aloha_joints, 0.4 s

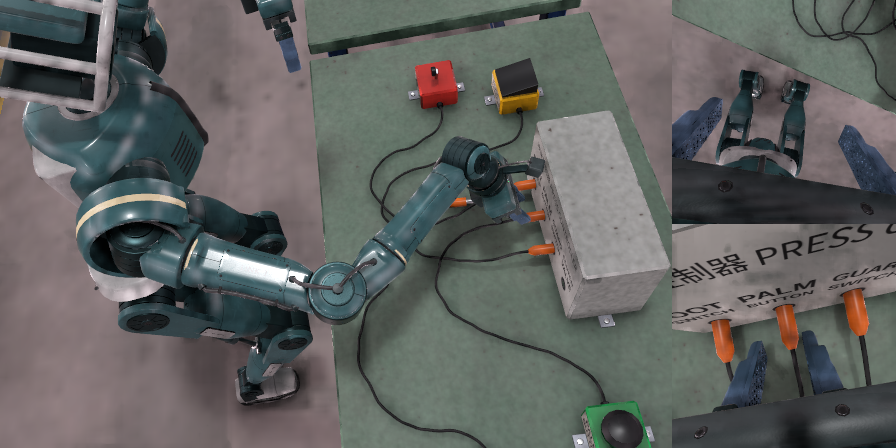R joints 73 33 -71 69 -128 74 -134, 670 -250 899, 48 -10 -87, -18 -98 2, 34. L joints 143 11 -101 83 -39 98 -110, 353 -4 1227, 0 0 -100, 0 -100 0, 110. Torso joints 362. Base. Camera 345 -785 1945, 0 51 -86, 95 -26 -16
[2.489, 0.193, -1.761, 1.443, -0.682, 1.703, -1.918, 1.00, 1.276, 0.569, -1.232, 1.213, -2.234, 1.293, -2.338, 0.31, 0.362, 0.000, 0.000, 0.000]

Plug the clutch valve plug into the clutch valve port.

[2.489, 0.194, -1.761, 1.443, -0.682, 1.703, -1.918, 1.00, 1.230, 0.616, -1.274, 1.611, -2.322, 1.480, -1.984, 0.31, 0.362, 0.000, 0.000, 0.000]
